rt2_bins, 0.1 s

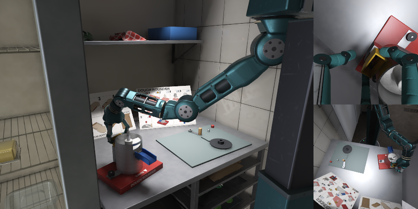R 453 489 162, 20 1 -98, -83 -53 -17, 57, tips 0 -31 150, 35 20 152, -34 20 152. Base. Camera -501 546 601, 92 -26 -29, -27 -96 -1

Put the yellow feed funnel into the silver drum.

0 129 127 127 133 130 128 182 128 128 128 128 128 128 128 128 128 128 128 128
